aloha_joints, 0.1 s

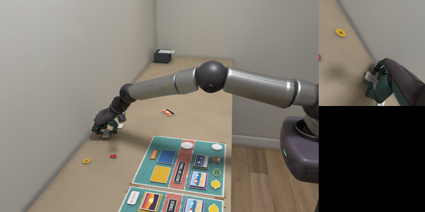R joints -6 78 -35 41 -124 -32 129, 834 -63 795, 7 -24 -97, 96 28 0, 11, tips 17 28 107, 17 64 108, 6 44 66, -10 42 59, -21 40 54. Torso joints 635. Base. Camera 365 884 1439, 21 -87 -45, -97 -23 -2
[-0.110, 1.356, -0.615, 0.707, -2.168, -0.559, 2.252, 0.12, 0.017, 0.028, 0.107, 0.017, 0.064, 0.108, 0.006, 0.044, 0.066, -0.010, 0.042, 0.059, -0.021, 0.040, 0.054, 0.635, 0.000, 0.000, 0.000]

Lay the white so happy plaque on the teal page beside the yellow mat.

[-0.131, 1.176, -0.474, 0.986, -2.104, -0.495, 1.955, 0.08, 0.017, 0.030, 0.106, 0.018, 0.061, 0.107, 0.006, 0.044, 0.066, -0.010, 0.041, 0.058, -0.021, 0.040, 0.054, 0.635, 0.000, 0.000, 0.000]
